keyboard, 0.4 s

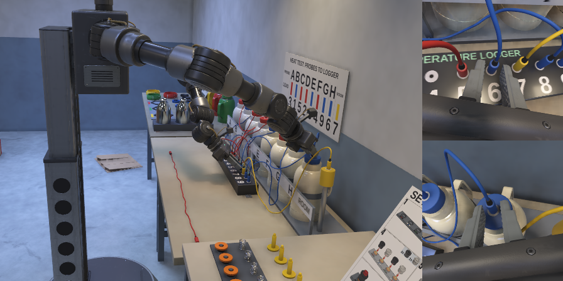R 359 449 1312, 62 65 45, 58 1 -82, 22. L 146 635 1630, 75 65 -9, -12 0 -99, 22. Base. Camera 1460, 1 31 95, 100 -5 0

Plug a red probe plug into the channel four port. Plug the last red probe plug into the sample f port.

R> a25 r26 s18 L> a40 r35 w5
